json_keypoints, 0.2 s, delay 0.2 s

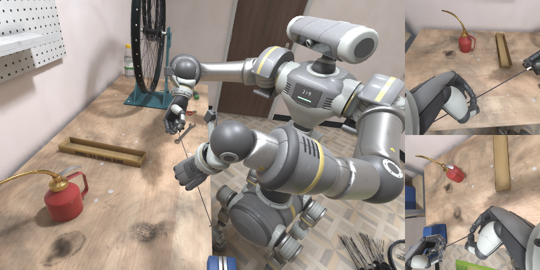R 600 -170 1085, 36 88 -31, 35 -43 -83, 0, tips 14 31 91, 16 45 92, 6 37 57, -8 34 51, -18 33 47. L 644 -54 1045, -59 -32 -74, -79 42 45, 0, tips 14 -33 91, 16 -43 92, 6 -37 57, -8 -34 51, -18 -34 47. Camera 938 215 1413, -64 -55 -54, -71 69 13
{"right": {"points": [557.1, -276.4, 1121.3, 596.4, -166.2, 1093.0, 603.5, -174.8, 1076.4], "thumb": [14.5, 30.8, 90.8], "index": [15.6, 45.0, 92.2], "middle": [5.6, 36.9, 57.4], "ring": [-8.0, 34.5, 51.0], "little": [-17.8, 33.2, 46.8]}, "left": {"points": [715.2, -15.8, 1134.3, 636.6, -50.0, 1049.8, 652.4, -58.3, 1040.8], "thumb": [14.4, -33.2, 90.6], "index": [15.9, -43.0, 91.7], "middle": [5.5, -36.6, 57.4], "ring": [-8.2, -34.4, 50.9], "little": [-18.1, -33.9, 46.5]}}

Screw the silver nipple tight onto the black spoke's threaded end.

{"right": {"points": [555.7, -275.0, 1122.4, 602.9, -167.6, 1095.1, 594.1, -170.1, 1077.3], "thumb": [14.6, 33.7, 89.5], "index": [15.6, 42.3, 90.8], "middle": [5.5, 36.8, 58.0], "ring": [-8.0, 34.1, 51.5], "little": [-17.4, 33.2, 47.2]}, "left": {"points": [715.3, -15.7, 1134.3, 636.6, -49.9, 1049.8, 652.4, -58.3, 1040.9], "thumb": [14.9, -35.3, 89.6], "index": [16.3, -40.8, 90.4], "ring": [-8.3, -34.6, 51.1], "little": [-17.9, -33.9, 46.5]}}
